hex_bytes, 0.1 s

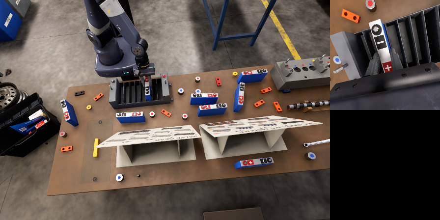R -155 793 561, 2 96 -28, -100 0 -8, 26. Base. Camera 1756, -6 90 44, 100 7 0

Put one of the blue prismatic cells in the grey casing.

7EF7FB83C800800800FFA800800800
